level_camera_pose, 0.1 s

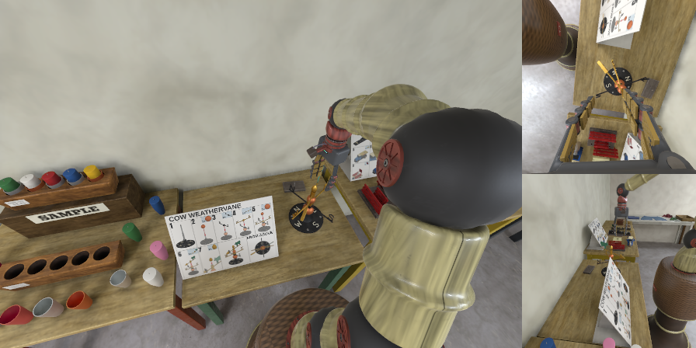R 227 594 516, 0 100 1, -44 -1 90, 60. Base. Camera 1741, 0 74 68, 100 0 0
R557648379500600501456499590060 B500500500

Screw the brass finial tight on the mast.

R557649379500600501456499590060
